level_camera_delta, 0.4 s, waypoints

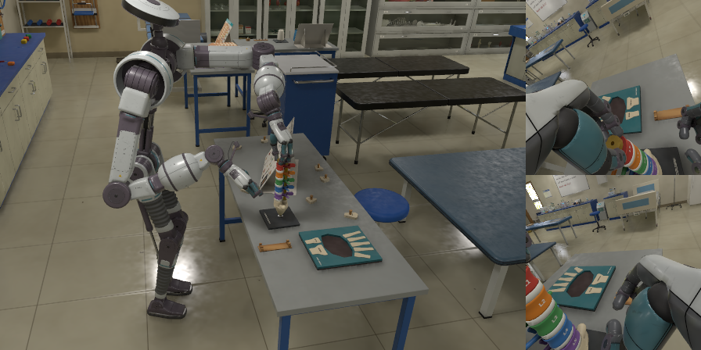R 20 1034 1818, 68 71 21, 29 1 -96, 7, tips 24 39 134, 27 78 136, 9 54 92. L 104 897 1873, 0 100 1, -63 -1 77, 17, tips 23 -39 153, 34 -76 154, 8 -76 155. Base. Camera 1210, 2 46 89, 100 -3 0

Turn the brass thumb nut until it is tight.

R500500500500500500501t500500500m500500500 L501498500498560502485t497488497i499506498m501506497 B500500500
